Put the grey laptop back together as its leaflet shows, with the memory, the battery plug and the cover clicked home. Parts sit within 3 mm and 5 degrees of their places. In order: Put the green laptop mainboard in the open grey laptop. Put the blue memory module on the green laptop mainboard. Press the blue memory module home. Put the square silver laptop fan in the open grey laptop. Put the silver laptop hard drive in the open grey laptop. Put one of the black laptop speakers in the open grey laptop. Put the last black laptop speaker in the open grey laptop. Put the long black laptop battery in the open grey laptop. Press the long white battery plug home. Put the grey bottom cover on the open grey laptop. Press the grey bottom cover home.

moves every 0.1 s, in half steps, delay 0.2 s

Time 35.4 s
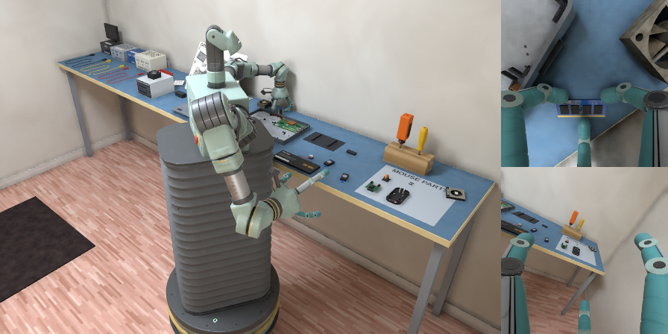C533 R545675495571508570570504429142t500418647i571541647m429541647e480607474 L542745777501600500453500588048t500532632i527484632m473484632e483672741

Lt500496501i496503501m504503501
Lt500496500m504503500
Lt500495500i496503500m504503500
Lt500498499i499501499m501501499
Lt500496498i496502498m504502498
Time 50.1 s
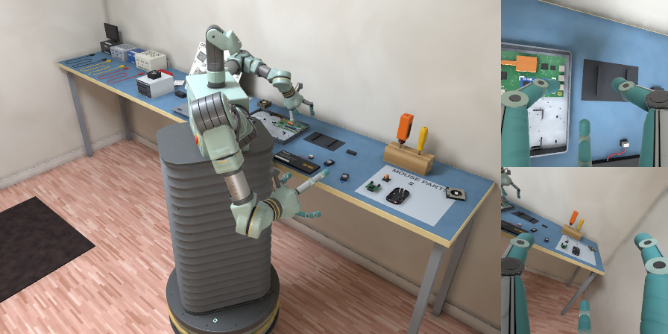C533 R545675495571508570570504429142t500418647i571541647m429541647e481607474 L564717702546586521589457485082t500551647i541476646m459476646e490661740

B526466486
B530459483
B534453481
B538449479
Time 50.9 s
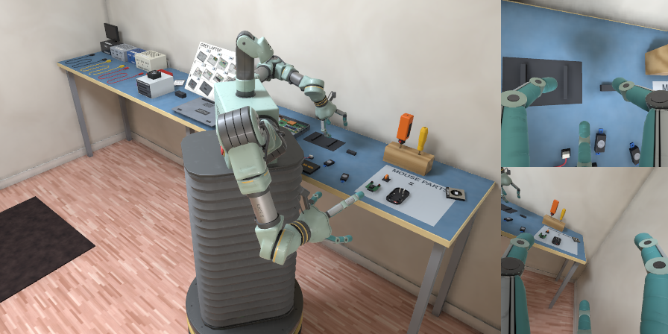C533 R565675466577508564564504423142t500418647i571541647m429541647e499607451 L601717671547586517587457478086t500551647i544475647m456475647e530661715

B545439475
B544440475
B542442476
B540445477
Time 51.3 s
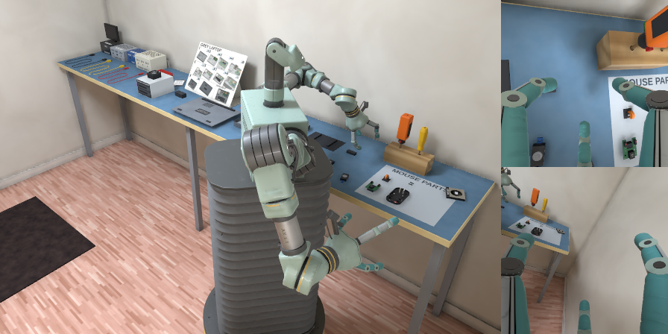C533 R579675441581508558558504419142t500418647i571541647m429541647e512607430 L630717643548587514586457472086t500551647i544475647m456475647e562661692

B537450479
B533455481
B528461484
B524468487
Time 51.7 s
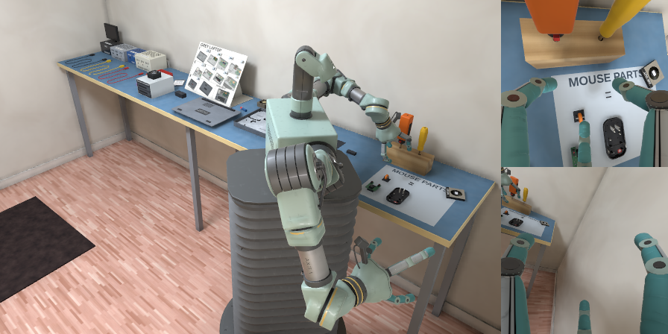C533 R591675417584508553553504415142t500418647i571541647m429541647e523607411 L654717615549587511584457466086t500551647i544475647m456475647e589661669

B518476490
B512484494
B506492497
hold
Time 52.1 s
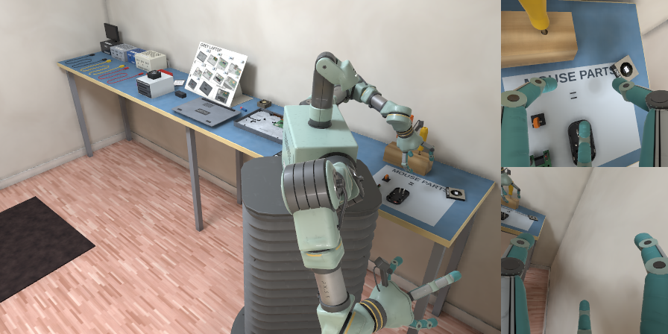C533 R597675402586508550550504413142t500418647i571541647m429541647e528607399 L668717598549587509583457463086t500551647i544475647m456475647e605661655

hold
hold
hold
hold
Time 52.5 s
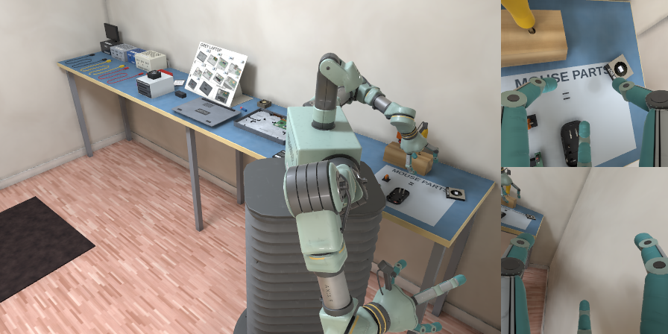C533 R597675401587508549549504413142t500418647i571541647m429541647e529607398 L669717596549586509582457463086t500551647i544475647m456475647e607661653

L516500491500500506500
L532504484498500513500
L564508469495500524500
R497496503 L590514456493500534500
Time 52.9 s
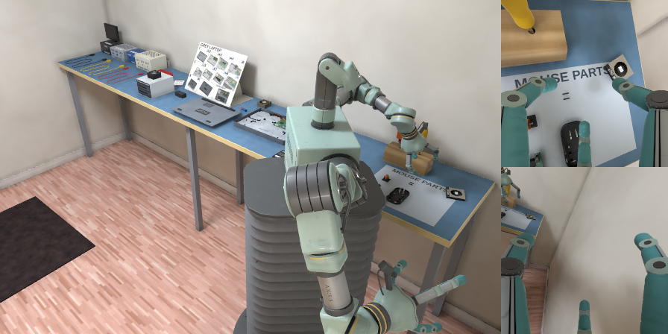C533 R598675400587508549549504413142t500418647i571541647m429541647e530607397 L670717595549587509583457463086t500551647i544475647m456475647e608661652

L609520444493500539500
L615524442492500542500
L604526445493500539500
L594528455491500535500
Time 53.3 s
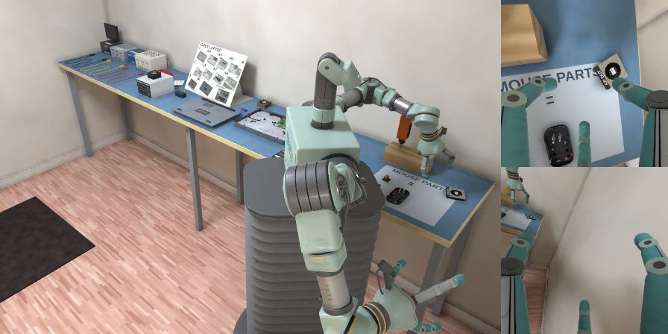C533 R597675401587508549549504413142t500418647i571541647m429541647e530607397 L683720588532594506589472464086t500551647i544475647m456475647e622661641

L581530461493500531500
L565530470496500525500
L548526478496500520500
L527516491
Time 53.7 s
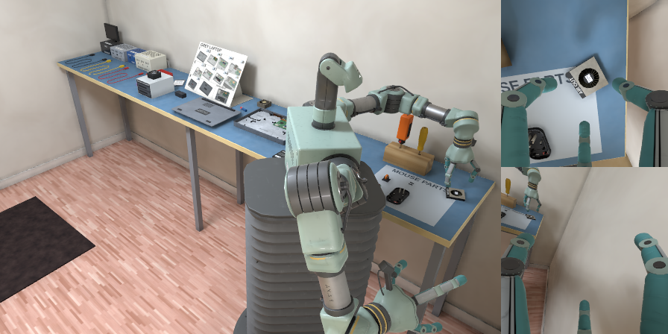C533 R598675400587508549549504413142t500418647i571541647m429541647e529607397 L700726579509600501593492465086t500551647i544475647m456475647e638662620

L511506498498498504500
hold
hold
hold
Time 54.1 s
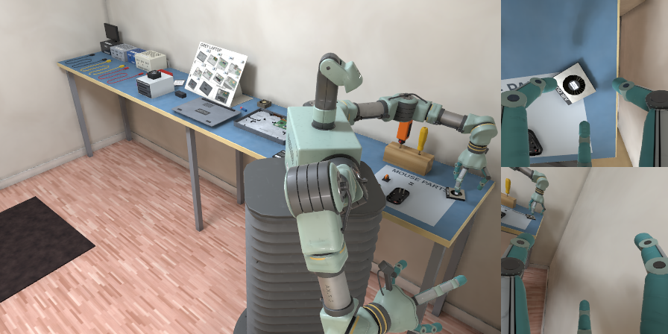C533 R598675400587508549549504413142t500418647i571541647m429541647e529607397 L707729576500600500594500465086t500551647i544475647m456475647e644663607

hold
hold
L500506506
L502518509
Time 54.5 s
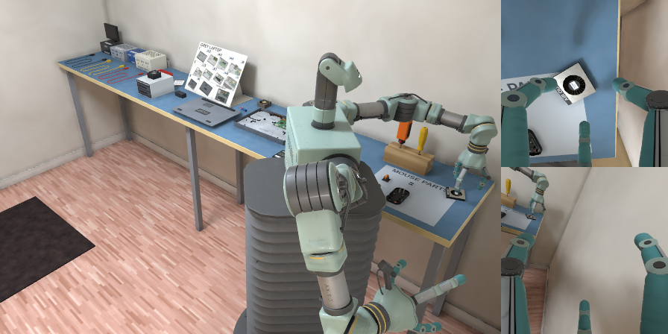C533 R597675401587508549549504413142t500418647i571541647m429541647e529607397 L707729576500600500594500465086t500551647i544475647m456475647e644663607

L504536513
L505548512
L502550511
L502544509
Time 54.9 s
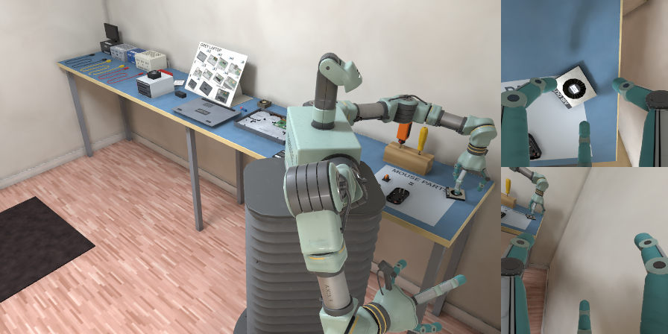C533 R597675401587508549549504413142t500418647i571541647m429541647e529607397 L707732577500600500594500465086t500551647i544475647m456475647e644665606

L500530506
L499518501
hold
hold
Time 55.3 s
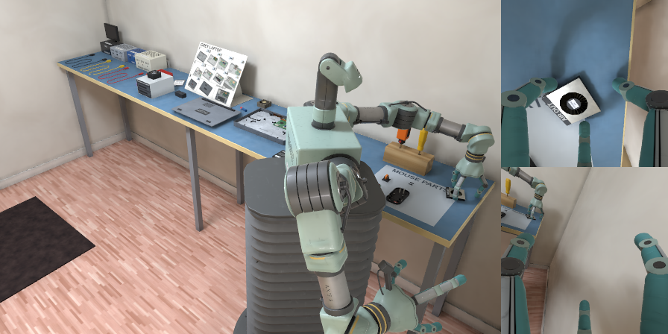C533 R597675401587508549549504413142t500418647i571541647m429541647e529607397 L708741578500600500594500465086t500551647i544475647m456475647e644670605

hold
L497500503t500491500i493504500m507504500
Lt500488500i490506500m510506500
Lt500488500i490506500m510506500
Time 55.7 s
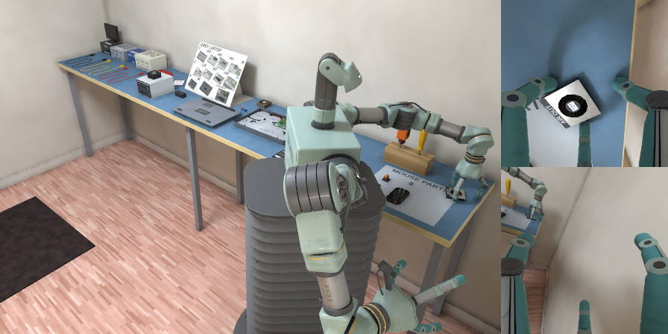C533 R597675400587508549549504413142t500418647i571541647m429541647e529607397 L708741578500600500594500465086t500551647i544475647m456475647e644670604

Lt500488500i490506500m510506500
Lt500488500i500499500m499499500
Lt500499499i495502499m505501499
Lt500496498i486507497m514507497
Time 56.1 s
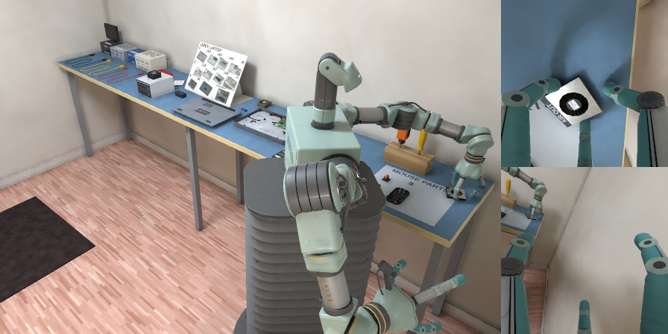C533 R597675401587508549549504413142t500418647i571541647m429541647e529607397 L708741578500600500594500465067t500535647i540478647m462479647e644670604

Lt500490495i476513493m524513493
Lt500483493i470516490m530516489
Lt500487495
Lt500493497
